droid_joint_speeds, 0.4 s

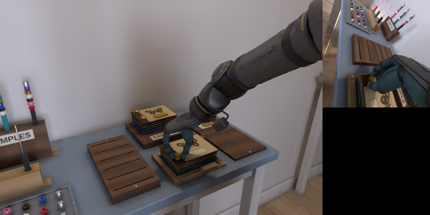R joints 35 16 21 108 38 42 -82, 495 -33 59, 0 0 -100, 76 64 0, 10, tips 12 27 104, 19 51 105, 5 49 105. Torso joints 425. Base. Camera 99 268 399, 77 -50 -40, -55 -84 -2

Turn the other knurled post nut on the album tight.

[-0.72, -0.27, -0.45, 0.31, -1.21, -0.70, 2.44, 1.00, 0.000, 0.000, 0.000, 0.000, 0.000, 0.000, 0.000, 0.000, 0.000, 0.000, 0.000, 0.000, 0.000]
